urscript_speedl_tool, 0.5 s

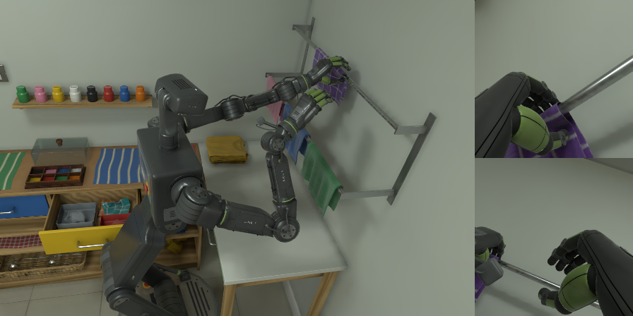R 327 524 1028, 80 9 59, 7 -100 5, 35, tips 15 22 124, 21 72 125, 4 72 125, -12 72 122, -28 75 110. L 447 498 1222, 96 16 23, -15 99 -4, 33, tips 15 -22 125, 21 -71 125, 4 -71 125, -13 -71 122, -28 -73 109. Base. Camera 1383, 6 60 79, 100 -10 0

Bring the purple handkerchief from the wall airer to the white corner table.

speedl(in_tool([-0.001, 0.000, 0.000, 0.00, 0.00, 0.00]), a=5) # right
rq_move(161) # right
set_thumb([0.000, 0.000, 0.000]) # right
set_index([0.000, 0.000, 0.000]) # right
set_middle([0.000, 0.000, 0.000]) # right
set_ring([0.000, 0.000, 0.000]) # right
set_little([0.000, 0.000, 0.000]) # right
speedl(in_tool([-0.005, 0.000, -0.001, 0.00, 0.00, 0.00]), a=5) # left
rq_move(167) # left
set_thumb([0.000, 0.000, 0.000]) # left
set_index([0.000, 0.000, 0.000]) # left
set_middle([0.000, 0.000, 0.000]) # left
set_ring([0.000, 0.000, 0.000]) # left
set_little([0.000, 0.000, 0.000]) # left
set_base([0.000, 0.000, 0.000])
